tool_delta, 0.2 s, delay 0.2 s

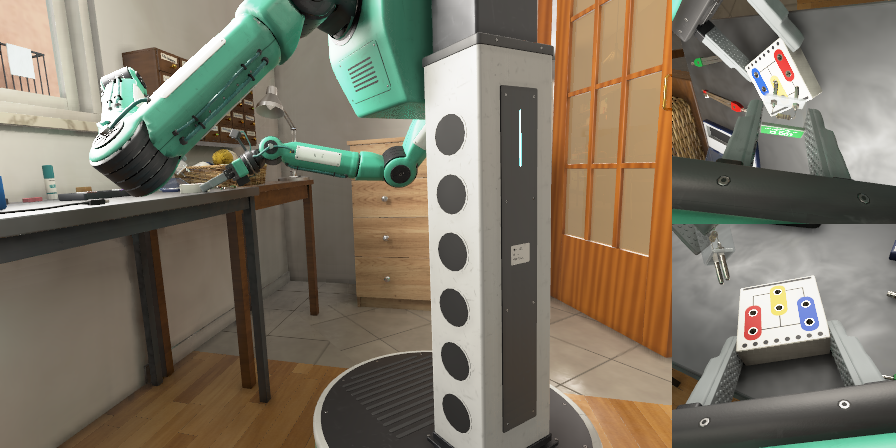R -364 32 1059, -88 44 -20, -23 0 97, 69. L -419 -39 1000, 24 80 55, -46 59 -66, 35. Camera 806, -1 15 99, 100 5 0

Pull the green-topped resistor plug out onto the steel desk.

R500500500500500500490 L496514499506512468490
